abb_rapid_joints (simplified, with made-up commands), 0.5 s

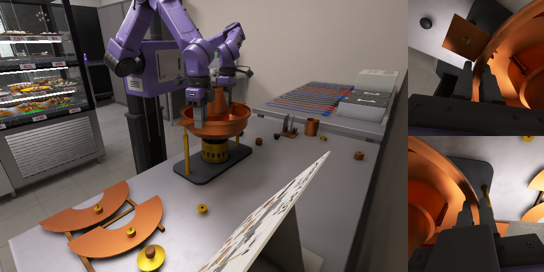R joints 148 -11 -15 102 38 -58 -15, 508 -292 206, 1 0 -100, 14 -99 0, 15. L joints 113 8 70 86 88 90 54, 473 -47 204, 0 -1 -100, 15 -99 1, 16. Torso joints 724. Base. Camera 880 -820 455, -51 75 -41, 83 56 -2
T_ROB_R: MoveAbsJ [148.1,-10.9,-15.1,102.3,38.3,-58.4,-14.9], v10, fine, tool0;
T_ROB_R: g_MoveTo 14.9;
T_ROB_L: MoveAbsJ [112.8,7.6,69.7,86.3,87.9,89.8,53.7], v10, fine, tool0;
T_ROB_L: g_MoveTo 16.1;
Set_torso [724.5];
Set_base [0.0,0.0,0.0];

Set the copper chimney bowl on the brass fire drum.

T_ROB_R: MoveAbsJ [147.1,-11.3,-15.0,102.3,38.0,-58.2,-14.5], v20, fine, tool0;
T_ROB_R: g_MoveTo 0.0;
T_ROB_L: MoveAbsJ [112.3,7.8,69.5,86.9,87.5,89.1,54.5], v20, fine, tool0;
T_ROB_L: g_MoveTo 0.0;
Set_base [0.3,0.0,0.0];
